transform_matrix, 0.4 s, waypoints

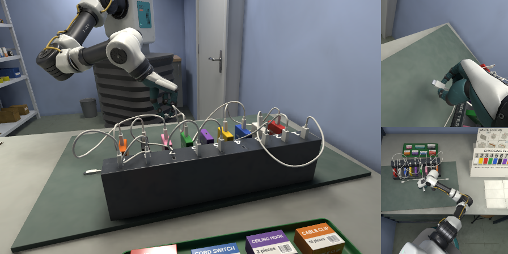R 425 -353 115, 5 -4 -100, 58 82 0, 3, tips 16 36 123, 16 62 124, 7 45 62, -10 43 56, -22 42 51. Base. Camera 836 -881 347, -48 79 -39, 86 51 -2
matrix: -0.815 0.577 0.053 0.425 0.576 0.817 -0.037 -0.353 -0.065 0.000 -0.998 0.115; gripper: 0.003; thumb: 0.016 0.036 0.123; index: 0.016 0.062 0.124; middle: 0.007 0.045 0.062; ring: -0.010 0.043 0.056; little: -0.022 0.042 0.051
base: 0.000 0.000 0.000

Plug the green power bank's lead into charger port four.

matrix: -0.784 0.619 0.047 0.414 0.618 0.786 -0.033 -0.336 -0.057 0.003 -0.998 0.120; gripper: 0.000; thumb: 0.018 0.046 0.120; index: 0.018 0.052 0.121; little: -0.021 0.041 0.052
base: 0.000 0.000 0.001
